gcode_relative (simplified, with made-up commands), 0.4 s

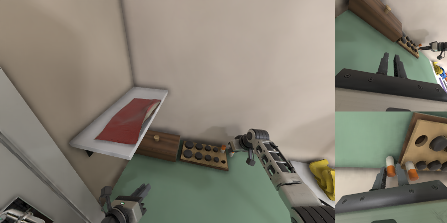R 582 -354 49, 41 4 -91, -10 99 -1, 26. L 371 86 92, 81 -45 -37, -24 -84 49, 15. Base. Head 0 34. Camera 128 0 615, 83 0 -56, 0 -100 0

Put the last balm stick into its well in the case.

T1 G91 G1 X0.0 Y0.0 Z0.0 A0.0 B0.0 C0.0 S15.9
